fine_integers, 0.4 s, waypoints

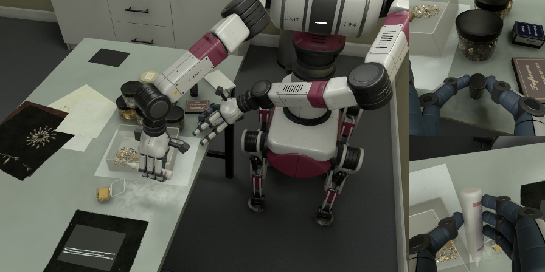R 713 -367 827, 9 -4 -99, 99 -5 9, 21, tips 0 -25 145, 23 14 146, 0 13 146, -23 13 146. L 413 -330 764, 16 -85 -49, -98 -18 -2, 15, tips 0 18 145, 23 -88 141, 0 -14 146, -23 -88 141. Camera 1381 6 1670, -68 -24 -69, -28 96 -5
71284,-36652,82659,22084,21020,626,2075,0,-2502,14510,2303,1382,14642,0,1343,14626,-2303,1306,14590,41286,-33047,76401,17349,-14739,10335,1479,0,1826,14450,2303,-8830,14052,0,-1423,14603,-2303,-8832,14051

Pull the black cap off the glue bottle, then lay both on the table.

72893,-36379,76632,24075,18909,988,566,0,-874,13990,2303,472,14312,0,453,14302,-2303,597,14298,41285,-33044,76100,17353,-14745,10316,0,0,201,13821,2303,-8849,14064,0,880,13500,-2303,-8849,14064
